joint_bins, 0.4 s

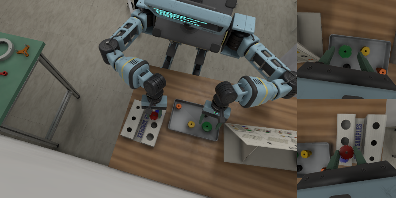R joints 139 17 -80 85 -98 92 52, 623 -30 871, 33 9 -94, 28 -96 0, 43. L joints 142 51 -86 114 -98 88 61, 571 231 853, 41 -1 -91, -3 -100 -1, 71. Torso joints 197. Base. Camera 887 71 1792, -34 -16 -93, -34 94 -3

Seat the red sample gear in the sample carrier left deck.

124 115 125 100 123 121 113 76 128 128 128 128 128 128 128 164 128 128 128 128
